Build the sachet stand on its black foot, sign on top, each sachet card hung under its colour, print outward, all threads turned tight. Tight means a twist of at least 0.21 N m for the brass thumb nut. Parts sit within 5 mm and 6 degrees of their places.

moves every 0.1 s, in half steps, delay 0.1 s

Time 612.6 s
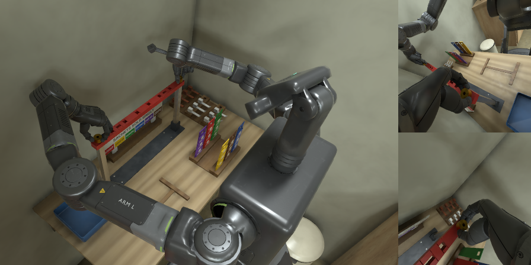C548 R504704505500600500528500596020t515529624i523564625m507564625r490543556l478542551e573676477 L440704418500600501406500466019t515470624i524439625m506434625r490457556l478458551e451658346

hold
hold
R500498497500498500500t502510497i499495499m500495498 L501498496497498500500t500490498i499503499m500506498
R500498497500490500500t500502500i500499500m500499500 L501498496497488500500t500498500i500501500m500501500
R500498497500456500500t500499500i500501500m500501500 L498498496499454502500t500501500i500499500m500499500
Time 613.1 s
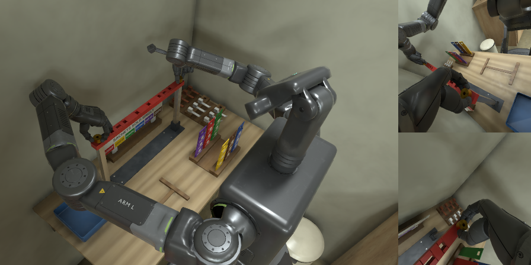C548 R504704505501600500526500596021t516529624i523565625m507564625r490543556l478542551e573676477 L440704418500600499406499465020t514471624i524439625m506434625r490457556l478458551e451658345

R501498498500420500500t500499500i500501500m500502500 L499498494502418501500t500501500i500498500m500498500
R502498497500400500500t499498500i500502500m500503500 L501498493502398501500t500502500i500497500m500498500e467504386
R501498496500396500500t499498500i500503500m500503500 L501496496503394500500t500503500i500497500m500498500
R500496497499400502500t499498500m500503500 L500496497503398500500i500497500
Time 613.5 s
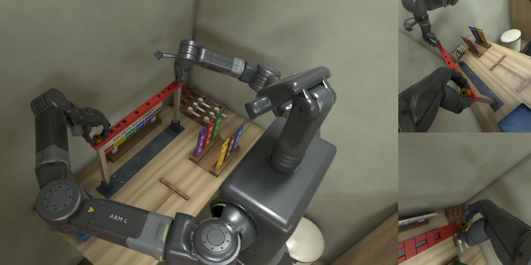C548 R504704505501600500473500596026t516526624i524567625m507567625r490543556l478542551e589675479 L439704418499600498439498421024t514473624i524436625m506431626r490457556l478458551e444659325

R500498500499406502500 L501498498503406500500e492470435
R500496500499410502500r500498503l500499503e552486502 L501498498502410501500
R500498500499414502500t500499500m500501500r500498506e527490501 L502498497501412498500m500501500e498464476
R500492500500414503500r500498506l501498506 L502494497503412500500i500501500
